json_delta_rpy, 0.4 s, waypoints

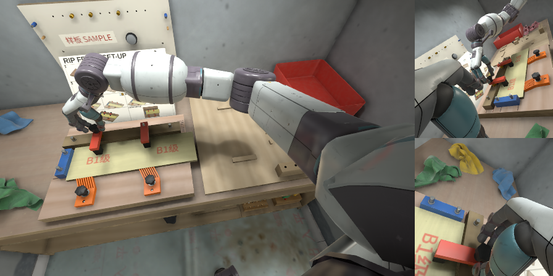R 729 146 130, 0 -1 -100, 54 84 -1, 37, tips 21 30 153, 34 87 155, 9 87 154. L 636 512 241, 9 -33 -94, -22 91 -35, 119, tips 21 14 152, 30 -130 154, 6 -130 154. Base. Head -27 54. Camera 144 -33 654, 53 -27 -81, -46 -89 0

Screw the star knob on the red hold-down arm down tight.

{"right": {"position": {"x": 1.1, "y": -0.4, "z": 1.2}, "rotation": {"roll": 0.4, "pitch": 0.3, "yaw": 36.1}, "thumb": {"thumb_x": 0.0, "thumb_y": -0.2, "thumb_z": 0.0}, "index": {"index_x": -0.1, "index_y": -1.6, "index_z": 0.0}, "middle": {"middle_x": 0.0, "middle_y": 0.1, "middle_z": 0.0}}, "left": {"position": {"x": 0.1, "y": -0.4, "z": 0.2}, "index": {"index_x": 0.0, "index_y": 0.1, "index_z": 0.0}, "middle": {"middle_x": 0.0, "middle_y": 0.1, "middle_z": 0.0}}, "base": {"forward": 0.0, "left": -0.2, "turn_left": 0.0}, "head": {"pan": 0.1, "tilt": 0.0}}
